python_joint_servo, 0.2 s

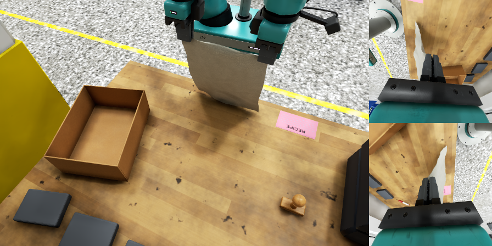R joints -30 42 66 -17 82 128, 674 -21 306, 0 0 -100, -100 7 0, 2. L joints -17 36 69 -19 81 -74, 692 196 307, 0 0 -100, 100 -7 0, 2. Camera 1165 209 671, -51 -27 -82, -39 92 -5
right.servo_j([-0.519, 0.738, 1.157, -0.305, 1.437, 2.232])
right.gripper.move(0.002)
left.servo_j([-0.289, 0.628, 1.204, -0.334, 1.422, -1.288])
left.gripper.move(0.002)

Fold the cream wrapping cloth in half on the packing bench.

right.servo_j([-0.471, 0.856, 1.008, -0.315, 1.453, 2.178])
right.gripper.move(0.000)
left.servo_j([-0.260, 0.756, 1.051, -0.338, 1.435, -1.322])
left.gripper.move(0.000)
